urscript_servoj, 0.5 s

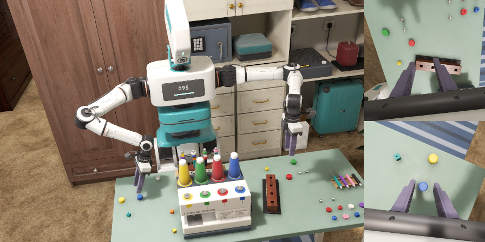R joints 91 48 -126 126 -118 80 -19, 339 -286 77, 8 -32 -95, -97 -24 0, 45. L joints 95 81 -93 104 -89 92 -68, 400 448 233, 0 0 -100, 100 -1 0, 45. Torso joints 392. Base. Camera 1663 -105 1270, -84 5 -54, 11 99 -9
servoj([1.5912, 0.8434, -2.1932, 2.2005, -2.0639, 1.3949, -0.3263]) # right
rq_move(166) # right
servoj([1.6626, 1.4209, -1.6248, 1.8201, -1.5525, 1.6033, -1.1782]) # left
rq_move(165) # left
set_torso([0.392])
set_base([0.000, 0.000, 0.0000])

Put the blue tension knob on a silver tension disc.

servoj([1.4851, 0.8065, -2.1977, 2.1373, -2.1616, 1.3692, -0.2976]) # right
servoj([1.6787, 1.4206, -1.6443, 1.8197, -1.5505, 1.5996, -1.1786]) # left
